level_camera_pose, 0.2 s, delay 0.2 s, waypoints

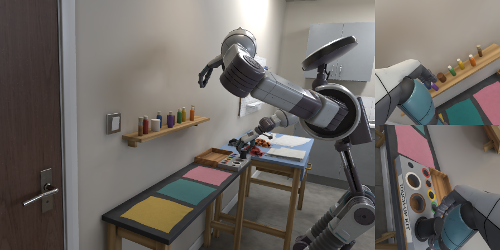R 437 549 1968, -10 91 40, -98 -1 -22, 38, tips 22 27 153, 30 87 154, 6 84 154. L 148 70 1439, 0 100 0, 89 0 -46, 119, tips 21 14 152, 30 -130 154, 6 -130 154. Base. Camera 1437, 1 19 98, 100 -6 0
R609637742490591540402499478038t500500500i500500500m500500500 L537518610500600500589500454119t500500500i500500500m500500500 B500500500

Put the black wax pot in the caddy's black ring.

R609640742490591540402499478023t501510498i500493498m500496499 B499500500
